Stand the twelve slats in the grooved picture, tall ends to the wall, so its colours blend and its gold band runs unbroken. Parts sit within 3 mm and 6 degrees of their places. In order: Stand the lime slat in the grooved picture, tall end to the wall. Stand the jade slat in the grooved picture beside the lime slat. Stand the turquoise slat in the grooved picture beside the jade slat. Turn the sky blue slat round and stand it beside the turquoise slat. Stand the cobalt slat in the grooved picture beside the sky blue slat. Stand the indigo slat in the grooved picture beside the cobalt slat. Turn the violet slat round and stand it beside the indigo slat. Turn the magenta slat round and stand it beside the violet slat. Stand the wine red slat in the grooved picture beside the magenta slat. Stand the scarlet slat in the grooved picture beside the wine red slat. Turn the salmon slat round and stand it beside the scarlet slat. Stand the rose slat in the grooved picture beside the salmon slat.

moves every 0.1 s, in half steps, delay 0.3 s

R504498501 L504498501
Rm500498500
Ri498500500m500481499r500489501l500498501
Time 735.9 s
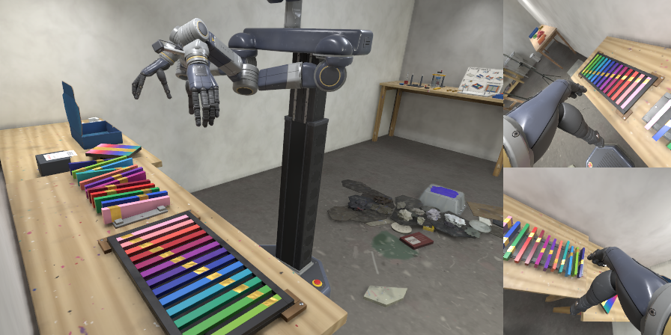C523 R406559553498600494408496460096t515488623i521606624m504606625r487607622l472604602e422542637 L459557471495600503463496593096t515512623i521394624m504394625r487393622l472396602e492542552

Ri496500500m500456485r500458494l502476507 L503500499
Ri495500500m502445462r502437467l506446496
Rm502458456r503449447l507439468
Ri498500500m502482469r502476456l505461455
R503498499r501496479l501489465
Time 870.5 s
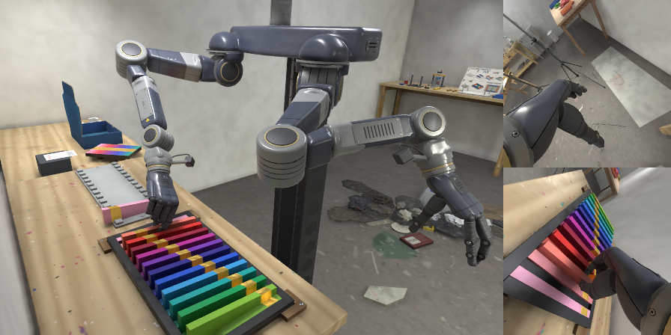C523 R440621429471592475563499422002t515535624i516559625m507545563r490542556l478542551e404525513 L595597386494600501440496580096t515512623i521394624m504394625r487393622l472396602e512555391

R500502504t501505499i501495499
Rt500501500i500501500
R498500504t500498500i500501500
R498498504i500501500
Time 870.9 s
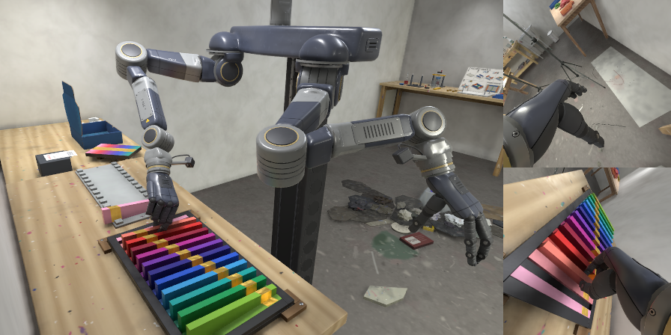C523 R440622429471592475563498422002t515535624i516559625m507545563r490542556l478542551e404526513 L595597386494600501440496580096t515512623i521394624m504394625r487393622l472396602e512555391

R500486504
R500472504
R497454505499500502500
R495446511498500504500t500499500m500500502r500499502l500499501
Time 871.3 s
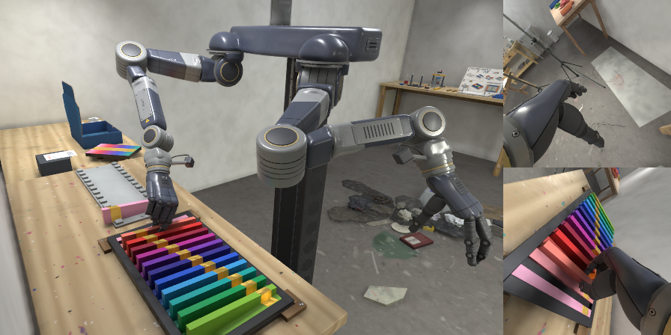C523 R439621429471592475563498422005t515532624i516561625m507545563r490542556l478542551e404524513 L595597386494600501440496580096t515512623i521394624m504394625r487393622l472396602e512555391

R477462527495500506500i499501500r500500504l500498504
R458486548492500512500t500498500i499502500m500499507r500499503l501497504
R440500575486498518500m500499504r500499506l501499505
R427502591481498524500
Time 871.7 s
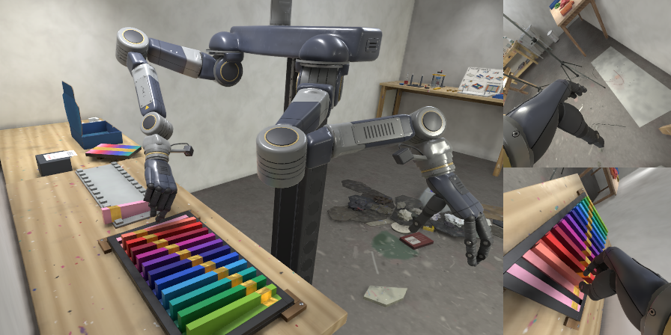C523 R438612431469591474563499422006t515532624i516561625m507545564r490542557l478541551e405516514 L595597386494600501440496580096t515512623i521394624m504394625r487393622l472396602e512555391

R428500598480500526500m499499504r500499505l500500503
R438504596481500524500r500500502
R455516576486500520500r500500502l500500502
R471528553491500513500m500500502
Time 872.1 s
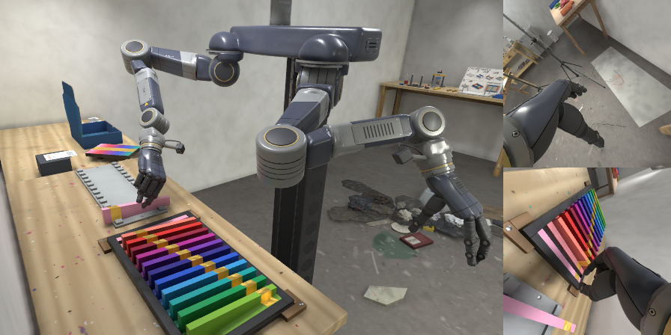C523 R421611450454581462563499423008t515531624i515563625m507543569r490540564l478539557e400528549 L595597386494600501440496580096t515512623i521394624m504394625r487393622l472396602e512555391

R484528528m500501502
R493520510l501500501
R498512504
hold
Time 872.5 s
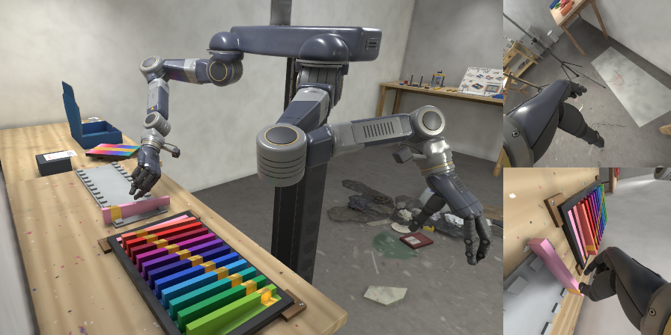C523 R414615462447572456564500423007t515531624i515563625m506543573r490540566l478539559e406540570 L595597386494600501440496580096t515512623i521394624m504394625r487393622l472396602e512555391

hold
hold
R502506501499500502500
R501516503
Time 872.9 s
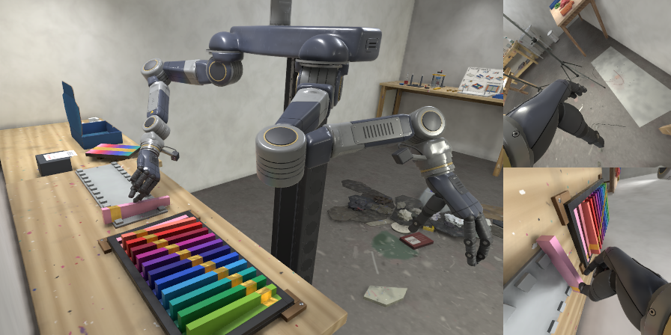C523 R413617462447572456564500423008t515531624i515563625m506543574r490540566l479539560e406542570 L595597386494600501440496580096t515512623i521394624m504394625r487393622l472396602e512555391

R501524503
R501524503500502500500
R501516503
R502508501
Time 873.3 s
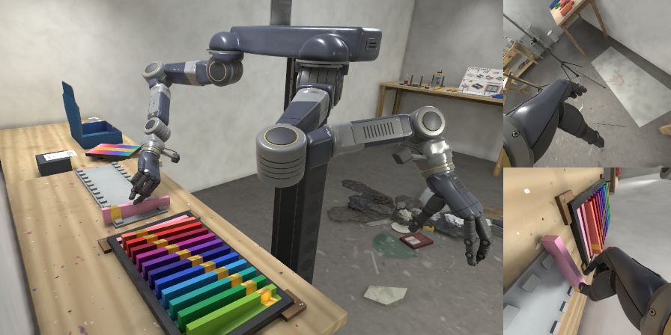C523 R413619462446572456564500423008t515531624i515563625m506543574r490540566l479539560e407544571 L595597386494600501440496580096t515512623i521394624m504394625r487393622l472396602e512555391

R502504501
hold
hold
hold
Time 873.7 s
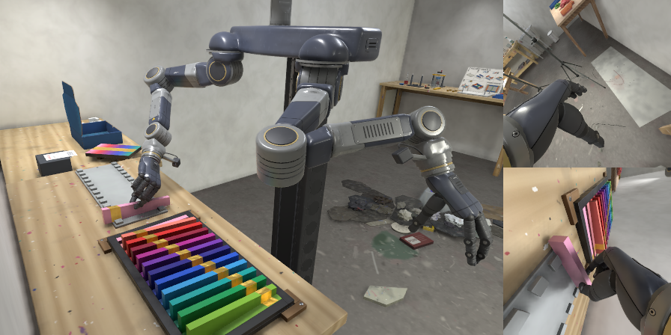C523 R413623462446572456563500422008t515531624i515563625m506543574r490540566l479539560e408548571 L595597386494600501440496580096t515512623i521394624m504394625r487393622l472396602e512555391

Rt500503500i500496500
hold
Ri501496500
Rt500503500i501495500
Rt500499500i500498499
Rt500504499i500495498m500500499r500500499l500500499
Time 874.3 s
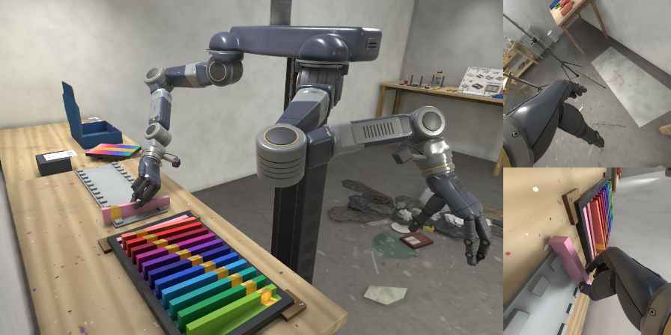C523 R413623462446572456563500422004t515533624i515560625m506543574r490540566l479539560e408549571 L595597386494600501440496580096t515512623i521394624m504394625r487393622l472396602e512555391

Rt501509497i501491496m500500497r500500497l500500497
Rt501511497i501491497
R502492501t501511497m500500497r500500497l501500497
R502482501m500500497r500500497l501501498
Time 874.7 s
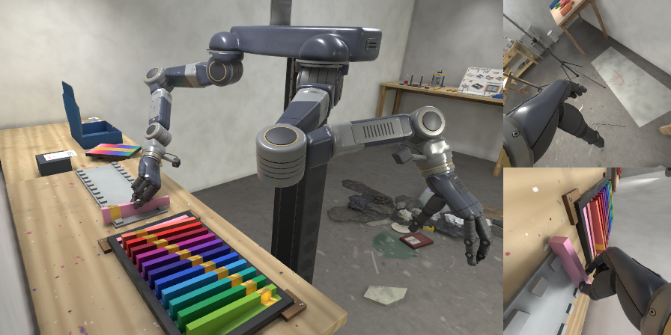C523 R413623462446572456563500422004t515532624i516559625m506543574r490540566l479539560e408548571 L595597386494600501440496580096t515512623i521394624m504394625r487393622l472396602e512555391

R501462503i502491497m500500497l501501498
R501436503t501509497m500500497r500500497l500500498
R504428497
R508440493m500500497r500501497l500500498
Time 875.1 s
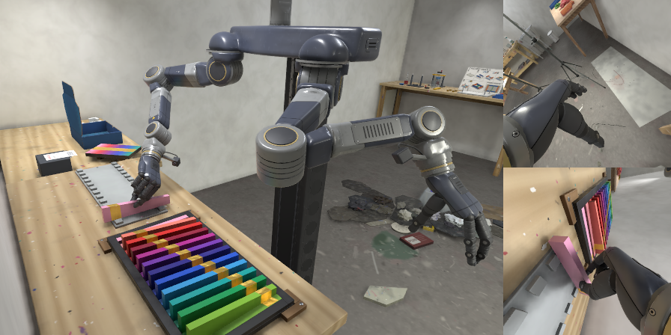C523 R413621462446572456563500422002t515534624i516558625m506544570r490540562l479540556e407547571 L595597386494600501440496580096t515512623i521394624m504394625r487393622l472396602e512555391

R519462476
R532484454m500500497r500501498l500501498
R547496434
R562500422m500501498r500501498e476538401
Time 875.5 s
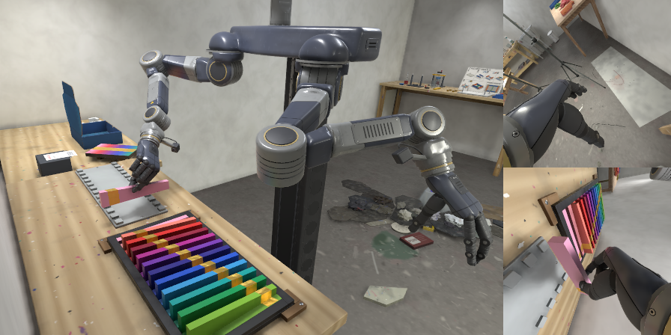C523 R414607461446572456563500422002t515534624i517558625m506544566r490541559l479540553e404532567 L595597386494600501440496580096t515512623i521394624m504394625r487393622l472396602e512555391

R568506423500498500500e485540392
R565514434m500501498l500501499e497552409
R549530456r499501499e507562438
R530548477e512564468
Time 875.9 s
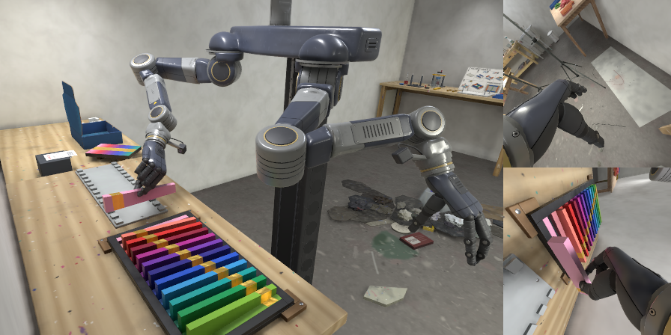C523 R424606448446572457563500422002t515534624i517558625m506544564r490541557l478541552e400537552 L595597386494600501440496580096t515512623i521394624m504394625r487393622l472396602e512555391

R513548493e513552487
R504530502e507528499
R501514503
R499506502
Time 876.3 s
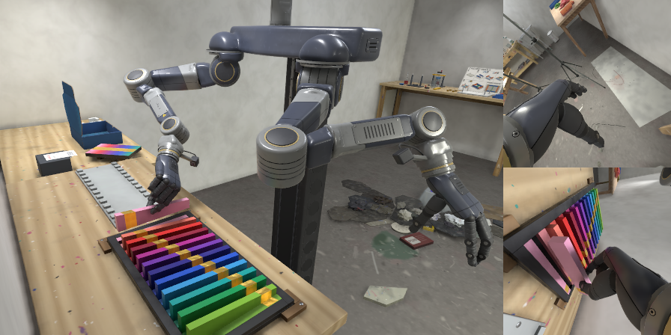C523 R435614436446572456563501423003t515534624i517558625m506545562r490542556l478542551e401552537 L595597386494600501440496580096t515512623i521394624m504394625r487393622l472396602e512555391

hold
R501500503
R501500503
hold
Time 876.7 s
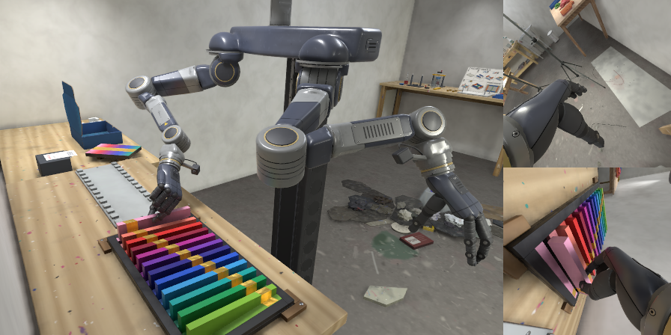C523 R435618436446572456564500423003t515534624i517558625m506545562r489543556l478542551e402554538 L595597386494600501440496580096t515512623i521394624m504394625r487393622l472396602e512555391

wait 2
R502502501497502501500
R502504501496504500500t502509497r500501500
R499504502496502500500
R499504502
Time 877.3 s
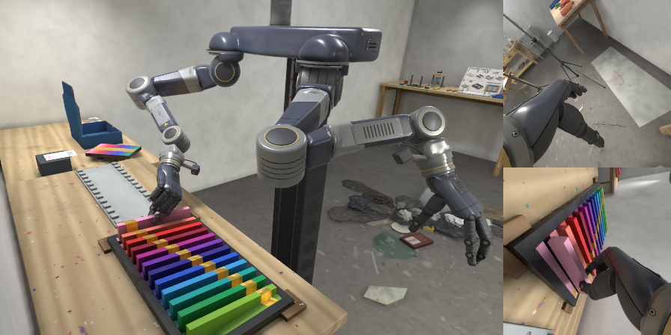C523 R435618436446572456564500423003t515534624i517558625m506545562r489543556l478542551e402554538 L595597386494600501440496580096t515512623i521394624m504394625r487393622l472396602e512555391

R501506503
R503510504
R501512503
R501512503
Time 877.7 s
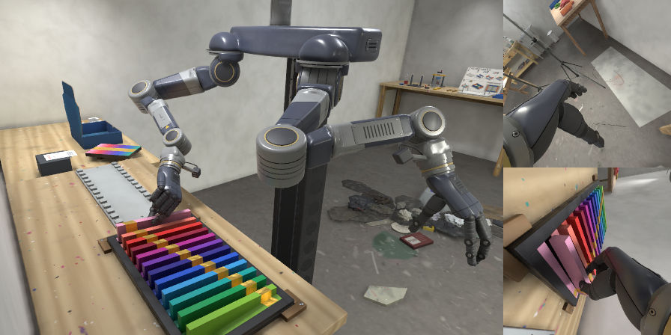C523 R435619436445571455562498422003t516534623i517558625m506545562r490543556l478542551e403558540 L595597386494600501440496580096t515512623i521394624m504394625r487393622l472396602e512555391

R501508503
hold
R501498503
hold
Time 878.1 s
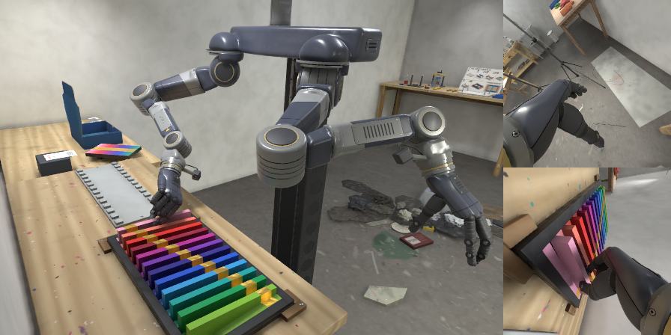C523 R435621436445570455563498422003t515534623i517558625m506545562r490543556l478542551e404560540 L595597386494600501440496580096t515512623i521394624m504394625r487393622l472396602e512555391

hold
hold
hold
hold
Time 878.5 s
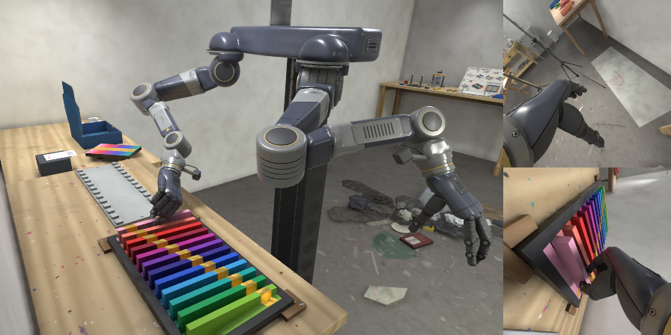C523 R435621436446571455562498422003t515534623i517558625m506545562r490543556l478542551e404560540 L595597386494600501440496580096t515512623i521394624m504394625r487393622l472396602e512555391

R501502503499500502500
R501506503497500505500t503510497i500491497
R501506503496500507500
hold
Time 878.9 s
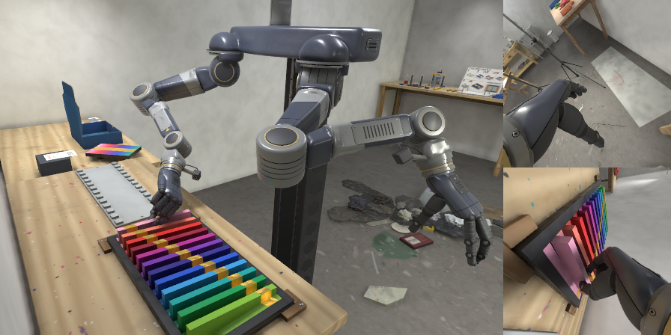C523 R435621436445570455563499422003t515534623i517558625m506545562r490543556l478542551e404560540 L595597386494600501440496580096t515512623i521394624m504394625r487393622l472396602e512555391

hold
R499504502t503507498i501494498
Rt501502499i500498499
R498504504t500499500i500501500
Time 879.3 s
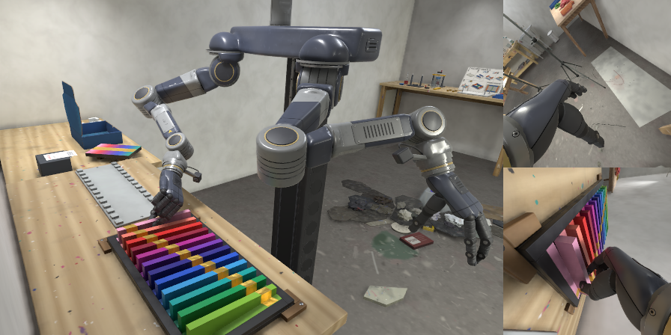C523 R435621436443568453563499422003t515534623i516558625m506545562r490543556l478542551e405563541 L595597386494600501440496580096t515512623i521394624m504394625r487393622l472396602e512555391

R498502504t500498500i500502500
R498494504t500499500i500501500
R499482502
R499468502
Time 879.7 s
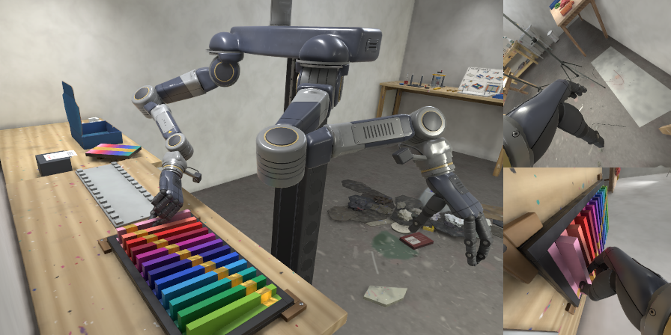C523 R435622436443568454563499422005t515532623i516560625m506545562r490543556l478542551e405563541 L595597386494600501440496580096t515512623i521394624m504394625r487393622l472396602e512555391

R500456504
R497452519i500501500m500500502r500499502l500499501
R494454529t500499501i500502500m500499507r500500504l501497503
R495472522m500499505r500499504l500499504
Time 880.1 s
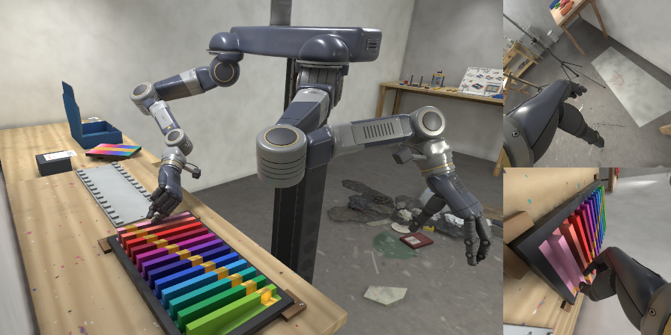C523 R434617436443568454563499422006t515532623i516560625m506545562r490543556l478542551e404560541 L595597386494600501440496580096t515512623i521394624m504394625r487393622l472396602e512555391

R499490511t500499501m500499507r501497504l501499503
R501498503i499501500m500500505r500497504l500501504
Rm500500505r500499504l501499504
Rr500501504l501499504
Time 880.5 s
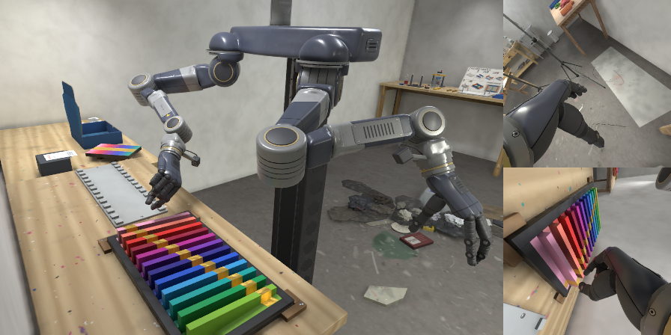C523 R433610440443568454563499422007t515531624i516563625m506544568r490542560l478540555e402552544 L595597386494600501440496580096t515512623i521394624m504394625r487393622l472396602e512555391

Rm500500502r500500502
R498496508t500491500i500508500r500500502
R498490517t500484500i500516500
R494480535t500485500
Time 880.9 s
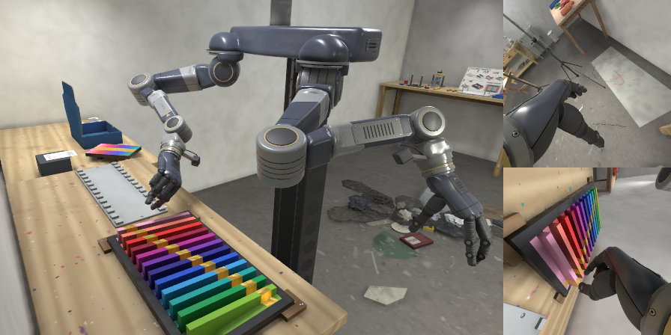C523 R433610440443568454563499422008t515531624i515563625m507544573r490540565l479539559e402552544 L595597386494600501440496580096t515512623i521394624m504394625r487393622l472396602e512555391

R485466555
R480458571
R481456578e511428584
R482456576
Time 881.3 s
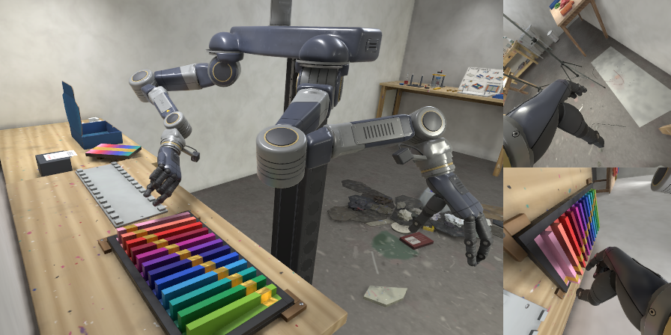C523 R431605447443568454563499422031t515515625i515579625m507544574r490540566l479539559e401547553 L595597386494600501440496580096t515512623i521394624m504394625r487393622l472396602e512555391

R481456573
R484464562500500500500
R491476540
R496488521
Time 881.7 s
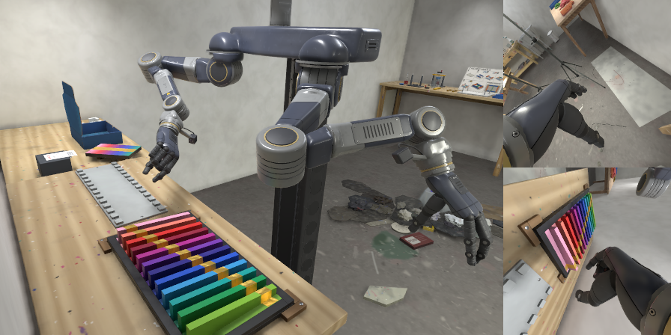C523 R428596462443568453563499422032t515514625i515579625m507544574r490540566l479539559e404535567 L595597386494600501440496580096t515512623i521394624m504394625r487393622l472396602e512555391

R498496508
hold
hold
hold
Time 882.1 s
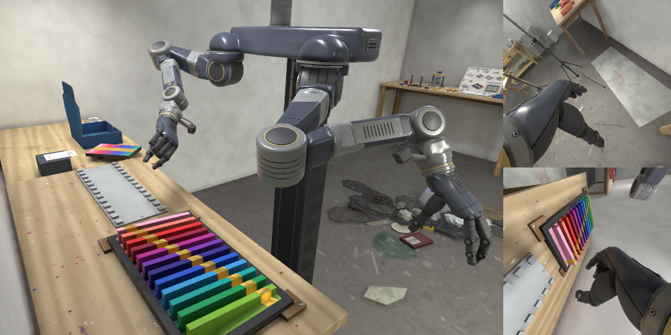C523 R426592469443568453563499422032t515514625i515579625m507544574r490540566l479539559e411525579 L595597386494600501440496580096t515512623i521394624m504394625r487393622l472396602e512555391

hold
hold
hold
hold
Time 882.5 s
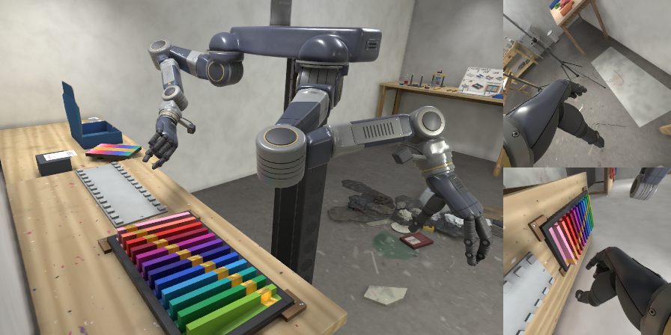C523 R426592469443568453563499422032t515514625i515579625m507544574r490540566l479539559e411525579 L595597386494600501440496580096t515512623i521394624m504394625r487393622l472396602e512555391

hold
hold
hold
hold
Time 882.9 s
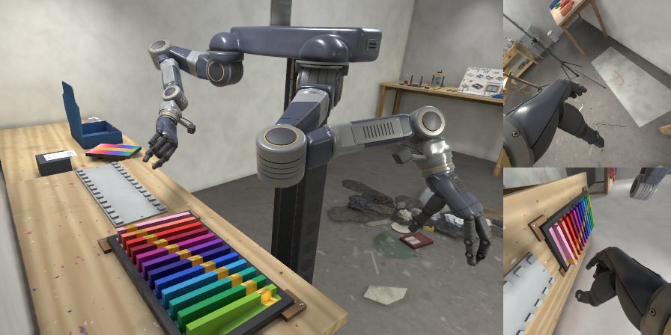C523 R426592469443568453563499422032t515514625i515579625m507544574r490540566l479539559e411525579 L595597386494600501440496580096t515512623i521394624m504394625r487393622l472396602e512555391

done
